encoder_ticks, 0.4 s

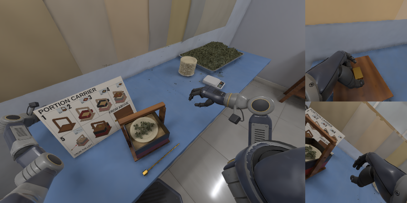R joints 93 37 -54 114 88 -78 -38, 432 -300 985, 44 30 -85, 69 49 53, 26, tips 15 27 124, 23 67 125, 6 67 125, -10 40 66, -22 39 60. L joints 36 53 9 38 38 -59 -13, 659 485 812, 32 -51 -80, -87 -49 -4, 41, tips 15 -8 124, 15 -85 125, 6 -44 74, -10 -40 66, -21 -39 60. Torso joints 521. Base. Head -12 47. Camera 111 -16 1382, 67 -14 -73, -21 -98 0
3102,2468,1434,3345,3052,1163,1618,26,15,27,124,23,67,125,6,67,125,-10,40,66,-22,39,60,2463,2648,2150,2478,2475,1371,1895,41,15,-8,124,15,-85,125,6,-44,74,-10,-40,66,-21,-39,60,521,0,0,2048,1912,2582

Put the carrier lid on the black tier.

3103,2468,1434,3345,3052,1163,1618,26,15,26,124,23,67,125,6,67,125,-10,40,66,-21,39,60,2462,2639,2158,2437,2489,1412,1859,41,15,-8,124,15,-86,125,6,-44,74,-10,-40,65,-21,-39,60,521,0,0,2048,1912,2582
